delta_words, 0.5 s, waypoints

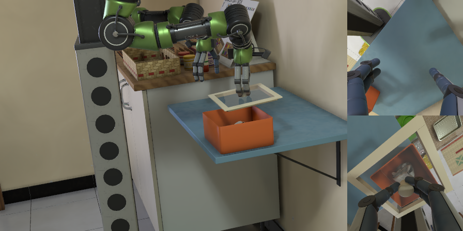R 178 440 1618, -2 100 -1, -30 -2 -95, 14, tips 0 -18 144, 12 8 145, -12 18 147. L 85 459 1975, 0 100 0, 60 0 80, 104, tips 0 61 146, 12 -60 147, -12 -60 147. Base. Camera 611, -3 30 95, 99 10 0

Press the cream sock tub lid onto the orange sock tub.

R left 24 down 53 away 8 tipnear 2 ccw 2 tipleft 4 close 14t500509496i500495497m500488496 L right 0 open 1t500501501i500501500m500499500 B500500500
